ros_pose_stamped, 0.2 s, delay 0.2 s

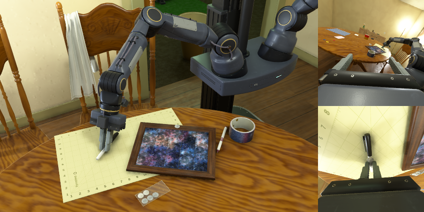R 246 -825 19, 27 -35 -89, 79 61 0, 10. L 425 45 209, 12 -99 -7, -96 -13 26, 110. Camera 1018 -1019 779, -70 37 -61, 48 88 -2
right_pose: {position: {x: 0.2459, y: -0.8245, z: 0.0186}, orientation: {x: 0.428, y: 0.874, z: -0.101, w: 0.206}}
right_gripper: {position: 0.0102}
left_pose: {position: {x: 0.4253, y: 0.0452, z: 0.2093}, orientation: {x: 0.606, y: -0.410, z: 0.447, w: 0.515}}
left_gripper: {position: 0.1100}

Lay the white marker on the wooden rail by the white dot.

right_pose: {position: {x: 0.2461, y: -0.8221, z: 0.0291}, orientation: {x: 0.456, y: 0.859, z: -0.109, w: 0.205}}
right_gripper: {position: 0.0000}
left_pose: {position: {x: 0.4253, y: 0.0451, z: 0.2092}, orientation: {x: 0.606, y: -0.410, z: 0.447, w: 0.515}}
